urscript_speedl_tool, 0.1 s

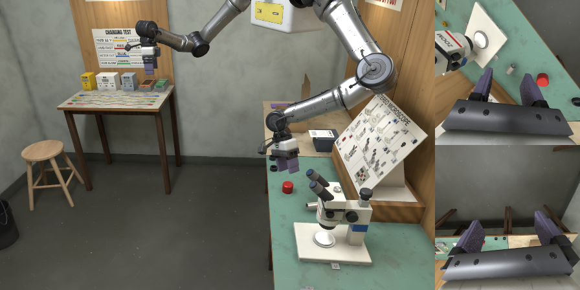R -314 383 1421, -1 100 -1, -3 1 100, 94. L 233 613 919, 20 91 -35, -40 40 82, 53. Base. Camera 1587, -1 49 87, 100 3 0

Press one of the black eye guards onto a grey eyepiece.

speedl(in_tool([0.000, 0.000, 0.000, 0.00, 0.00, 0.00]), a=5) # right
rq_move(0) # right
speedl(in_tool([-0.123, 0.370, 0.128, -0.60, 0.77, 0.39]), a=5) # left
rq_move(110) # left
set_base([0.000, 0.000, 0.00])
